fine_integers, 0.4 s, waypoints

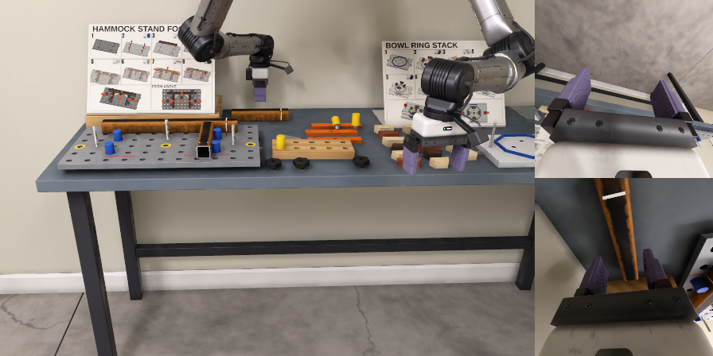R -395 -145 90, 0 0 -100, 99 -16 0, 56. L 446 50 180, 0 0 -100, 0 -100 0, 94. Base. Camera 1278 -462 593, -88 18 -44, 20 98 0
-39526,-14479,8993,23903,20300,-18,5596,44592,5018,17957,-31407,-4,12,9400,0,0,0

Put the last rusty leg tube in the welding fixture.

-39381,-14457,2259,24013,20316,5,5596,44593,4953,17955,-31415,-3,3,9400,7,9,-2
